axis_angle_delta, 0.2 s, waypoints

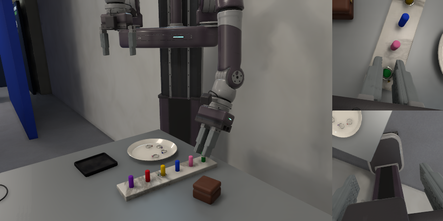R 339 -87 314, 0 0 -100, 0 -100 0, 94. L 486 237 50, 43 -25 -87, -50 -86 0, 19. Camera 1125 357 366, -90 -32 -29, -33 94 -3

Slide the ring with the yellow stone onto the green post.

right position: 0.0 0.0 0.0; rotation: 0.54 -0.84 0.00 0.1
left position: 0.0 0.0 -0.5; rotation: 0.68 -0.38 0.63 0.1; gripper: 1.1
